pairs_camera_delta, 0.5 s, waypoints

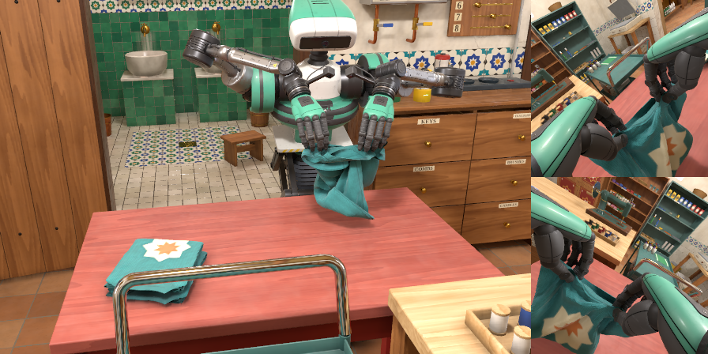R 147 -85 1359, 23 94 25, 19 20 -96, 0, tips 15 47 121, 20 59 126, 5 57 125, -13 53 122, -28 55 109. L 254 -84 1355, -21 94 27, 26 -21 94, 2, tips 15 -42 123, 20 -59 126, 3 -58 125, -13 -52 122, -28 -53 109. Base. Camera 644, -1 -93 -36

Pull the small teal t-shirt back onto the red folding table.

R: position x=-10 y=+60 z=+23 rotation rx=+4.6 ry=+1.3 rz=+0.2 thumb thumb_x=+3 thumb_y=+21 thumb_z=-11 index index_x=+1 index_y=-17 index_z=-7 middle middle_x=+0 middle_y=-7 middle_z=-3 ring ring_x=+0 ring_y=+0 ring_z=+0 little little_x=+0 little_y=-1 little_z=+0 | L: position x=-10 y=+61 z=+21 rotation rx=+5.1 ry=+1.0 rz=-0.2 grip=-2 thumb thumb_x=+3 thumb_y=-25 thumb_z=-13 index index_x=+0 index_y=+20 index_z=-8 middle middle_x=+1 middle_y=+8 middle_z=-4 ring ring_x=+0 ring_y=+1 ring_z=+0 little little_x=+0 little_y=+0 little_z=+0 | base forward=+0 left=+0 turn_left=+0.0
